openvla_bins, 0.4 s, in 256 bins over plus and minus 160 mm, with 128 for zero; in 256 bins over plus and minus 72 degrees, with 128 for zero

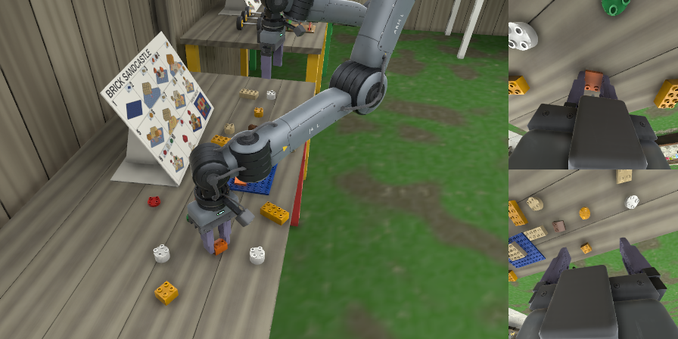R 56 -319 1199, 0 79 62, 37 -57 73, 94. L -82 157 835, 0 78 62, 78 -39 49, 31. Base. Camera 660, 0 -79 -62

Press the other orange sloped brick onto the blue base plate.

128 128 128 128 128 128 255 127 127 127 128 128 128 0 128 128 128
